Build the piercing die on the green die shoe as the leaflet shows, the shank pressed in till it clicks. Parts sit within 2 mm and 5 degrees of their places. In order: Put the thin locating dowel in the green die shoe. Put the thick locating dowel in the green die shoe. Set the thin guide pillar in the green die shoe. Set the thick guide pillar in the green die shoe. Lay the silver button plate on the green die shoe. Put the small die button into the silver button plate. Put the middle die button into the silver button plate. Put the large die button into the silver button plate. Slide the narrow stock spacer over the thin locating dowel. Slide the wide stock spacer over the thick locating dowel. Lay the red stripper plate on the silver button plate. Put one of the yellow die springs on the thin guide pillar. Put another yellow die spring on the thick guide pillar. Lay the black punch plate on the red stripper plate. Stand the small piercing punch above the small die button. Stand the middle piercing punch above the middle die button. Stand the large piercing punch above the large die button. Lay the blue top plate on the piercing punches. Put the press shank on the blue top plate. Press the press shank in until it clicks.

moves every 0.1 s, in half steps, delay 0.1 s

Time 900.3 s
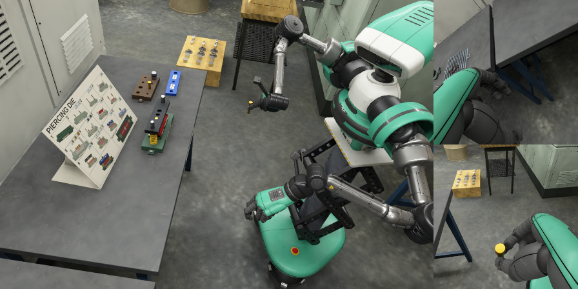C544 R558696504450581530552500585000t516538624i516558625m507545562r490543555l478542550e585629541 L558701378500600500599500515055t515488624i524419626m506418626r490460566l479461559e662669358

hold
R500496500
hold
hold
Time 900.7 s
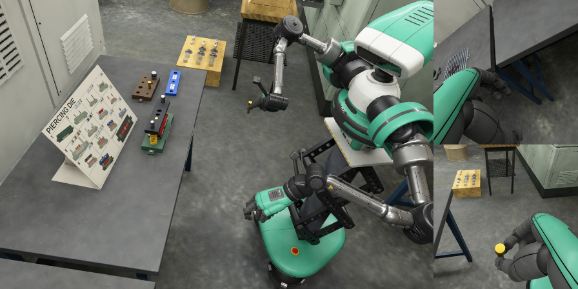C544 R558696504450581530552500585000t516538624i516558625m507545562r490543555l478542550e585629541 L558701378500600500599500515055t515488624i524419626m506418626r490460566l479461559e662669358

B501500500
B504499500
B507498500
B511497500
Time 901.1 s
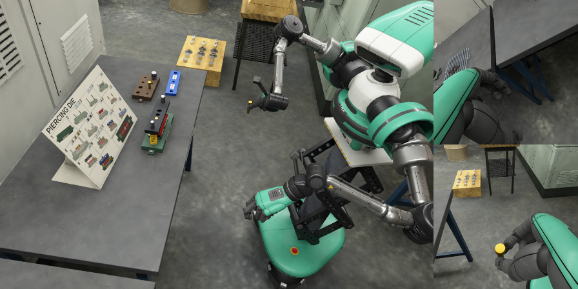C544 R557696504450581530552501585000t516538624i516558625m507545562r490543555l478542550e584629541 L557701378499600500599501515055t515488624i524419626m506418626r490460566l479461559e662669358

B515497500
L498500500 B519496500
B522495500
B525494500
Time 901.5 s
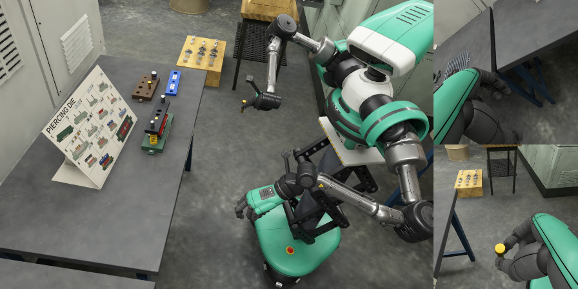C544 R550696505450581530552501585000t516538624i516558625m507545562r490543555l478542550e578629542 L550701378499600500599501515055t515488624i524419626m506418626r490460566l479461559e656669358

B528494500
B530493500
B533492500
B536491501
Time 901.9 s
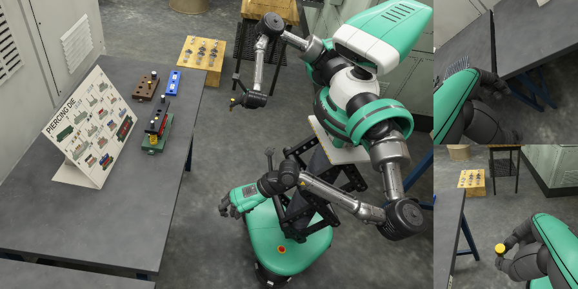C544 R537696506450581530552501585000t516538624i516558625m507545562r490543555l478542550e566629542 L537701379500600500599500515055t515488624i524419626m506418626r490460566l479461559e644669359

B538491501
B539491500
B541491500
B542490500
